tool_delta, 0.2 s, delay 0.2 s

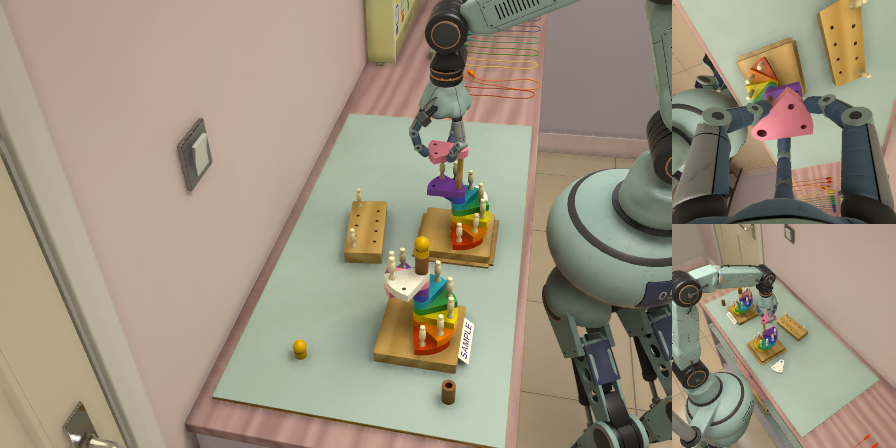R 159 738 1153, 0 100 1, -46 -1 89, 47, tips 0 -25 146, 29 17 146, -31 18 146. Base. Camera 978, -4 62 79, 100 7 0

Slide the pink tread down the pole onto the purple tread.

R500500526500500500485t500524488i469482484m531480484
